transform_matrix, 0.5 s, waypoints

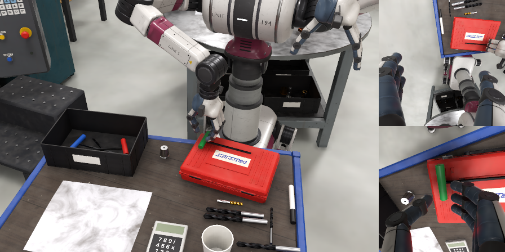R 489 -17 118, -1 -8 -100, 4 100 -8, 31, tips 0 -25 145, 23 23 147, 0 23 146, -23 23 146. L 490 292 455, 0 0 -100, 0 -100 0, 126, tips 0 76 145, 23 -74 147, 0 -74 147, -23 -74 147. Camera 1378 297 887, -72 -30 -62, -38 93 0
right matrix: -0.999 0.043 -0.013 0.489 0.044 0.996 -0.076 -0.017 0.009 -0.076 -0.997 0.118; gripper: 0.031; thumb: 0.000 -0.025 0.145; index: 0.023 0.023 0.147; middle: 0.000 0.023 0.146; ring: -0.023 0.023 0.146
left matrix: 1.000 0.000 0.001 0.490 0.000 -1.000 0.000 0.292 0.001 0.000 -1.000 0.455; gripper: 0.126; thumb: 0.000 0.076 0.145; index: 0.023 -0.074 0.147; middle: 0.000 -0.074 0.147; ring: -0.023 -0.074 0.147

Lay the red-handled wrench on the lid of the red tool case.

right matrix: -0.999 -0.033 -0.015 0.495 -0.032 0.997 -0.067 -0.047 0.018 -0.067 -0.998 0.138; middle: 0.000 0.024 0.146
left matrix: 1.000 0.000 0.000 0.490 0.000 -1.000 0.000 0.292 0.000 0.000 -1.000 0.455
